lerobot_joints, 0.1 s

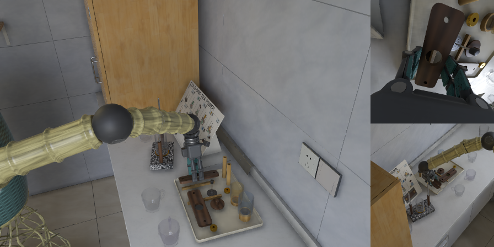R joints 111 15 43 77 111 73 54, 873 -140 840, -3 -32 -95, -7 -94 33, 55. Torso joints 591. Camera 519 -1140 1775, 26 81 -53, 94 -33 -4
{"j1.pos": 110.8, "j2.pos": 15.0, "j3.pos": 43.3, "j4.pos": 77.2, "j5.pos": 110.5, "j6.pos": 73.1, "j7.pos": 53.7, "grip.pos": 49, "t1.pos": 591.5}

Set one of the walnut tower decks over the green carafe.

{"j1.pos": 113.7, "j2.pos": 15.5, "j3.pos": 44.5, "j4.pos": 78.0, "j5.pos": 111.8, "j6.pos": 75.8, "j7.pos": 51.5, "grip.pos": 42, "t1.pos": 591.5}
